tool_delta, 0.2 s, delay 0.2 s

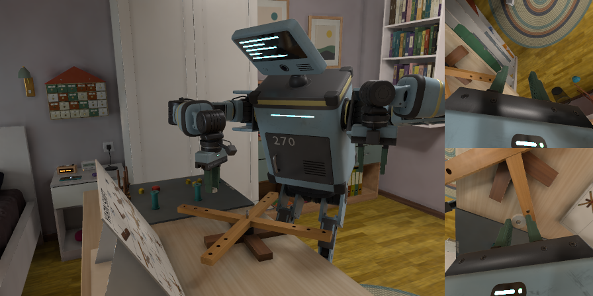R -41 344 989, -1 100 1, -53 0 -85, 29. L 407 268 886, 0 100 -1, 89 0 -46, 44. Base. Camera 482, -1 22 98, 100 3 0

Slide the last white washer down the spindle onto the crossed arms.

R595509511500500503492 L500500500500500500500 B500500500
